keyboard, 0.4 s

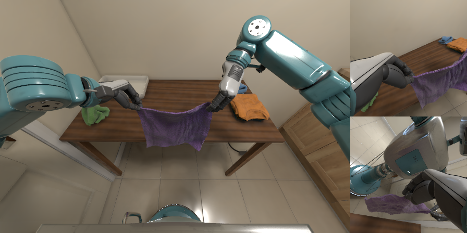R 124 271 278, -35 94 0, -33 -12 -94, 0, tips 12 47 122, 22 51 124, 3 56 125. L -123 271 278, 40 91 8, 0 9 -100, 0, tips 15 -45 122, 22 -52 125, 4 -49 123. Base. Head 0 49. Camera 1353, 0 75 66, 100 0 0

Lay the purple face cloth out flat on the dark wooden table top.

R> d2 f54 s3 L> a1 f55 s3 k5 j1
